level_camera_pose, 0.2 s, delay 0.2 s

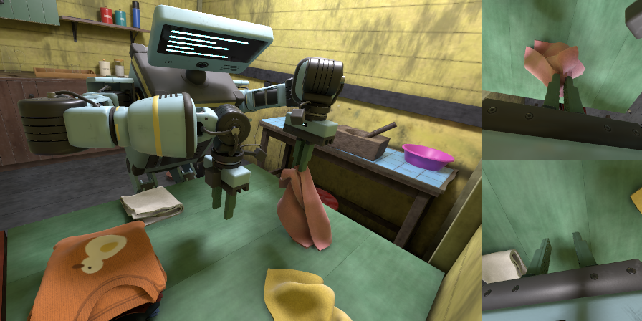R -4 337 462, 1 100 1, 65 0 -76, 37. L 174 229 523, 0 100 0, -64 0 76, 8. Base. Camera 1203, 5 41 91, 99 -12 0
R499584366501600501565500424037 L544557381500600500436500576008 B500500500

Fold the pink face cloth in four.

R496584366501600501565500424037 L540558380500600500436500577004
